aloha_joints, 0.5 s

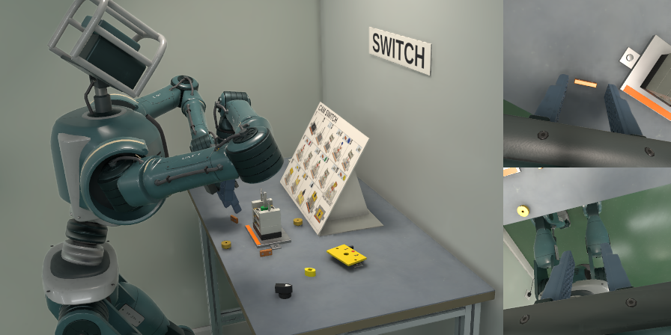R joints 111 41 -89 128 -58 92 -92, 277 -120 1023, -17 -1 -99, 0 -100 1, 33. L joints 97 47 -116 140 58 -81 -62, 344 179 853, 32 11 -94, 34 -94 1, 45. Torso joints 346. Base. Camera 29 -1456 1586, 21 91 -35, 97 -25 -7
[1.701, 0.817, -2.029, 2.435, 1.020, -1.413, -1.084, 0.41, 1.943, 0.716, -1.556, 2.235, -1.020, 1.612, -1.609, 0.30, 0.346, 0.000, 0.000, 0.000]

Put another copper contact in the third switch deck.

[1.671, 0.795, -2.046, 2.419, 0.985, -1.414, -1.066, 0.41, 1.942, 0.716, -1.557, 2.235, -1.020, 1.613, -1.609, 0.30, 0.346, 0.000, 0.000, 0.000]
